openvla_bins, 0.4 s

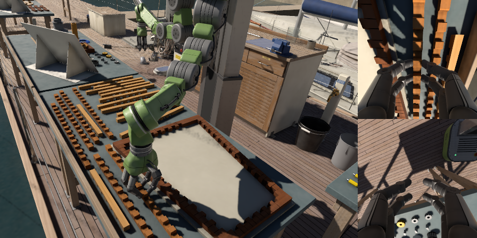R -264 -506 1821, -7 85 53, 29 52 -80, 23, tips 18 -19 146, 18 19 146, -18 19 146, -18 -19 146. L -114 211 770, -8 85 52, -80 26 -54, 11, tips 18 13 146, 18 -14 146, -18 -14 146, -18 13 145. Base. Camera 633, 7 -85 -52

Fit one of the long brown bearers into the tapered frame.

128 128 128 128 128 128 46 128 128 128 128 128 128 128 128 128 128 128 128 129 117 121 128 128 128 0 128 128 128 128 128 128 128 128 128 128 128 128 128 128 128
